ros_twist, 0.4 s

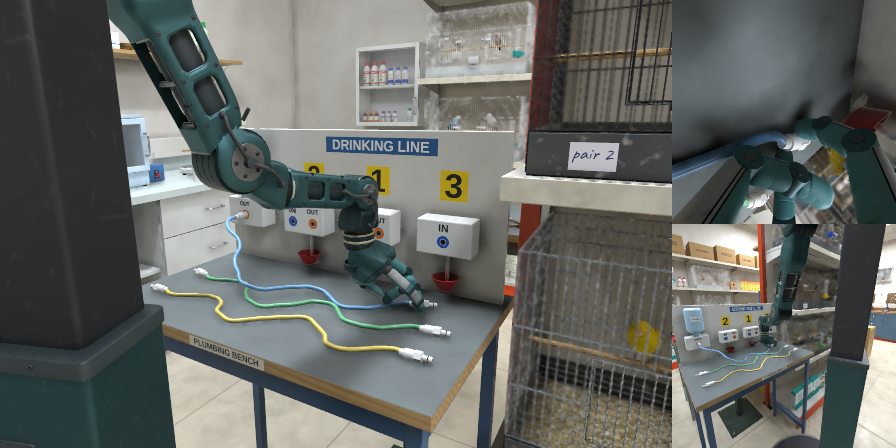R 408 -332 867, 8 -68 -73, 8 -73 68, 32, tips 0 30 107, 18 11 153, -18 11 152. Base. Camera -443 -371 1236, 95 21 -24, 21 -98 -2

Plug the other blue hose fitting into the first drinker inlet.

twist: {linear: {x: 0.000, y: 0.000, z: 0.000}, angular: {x: 0.00, y: 0.00, z: 0.00}}
gripper: {position: 0.008}
thumb: {thumb_x: 0.000, thumb_y: 0.000, thumb_z: 0.000}
index: {index_x: -0.044, index_y: -0.026, index_z: -0.035}
middle: {middle_x: 0.042, middle_y: -0.026, middle_z: -0.031}
cmd_vel: {linear: {x: 0.000, y: 0.000}, angular: {z: 0.000}}
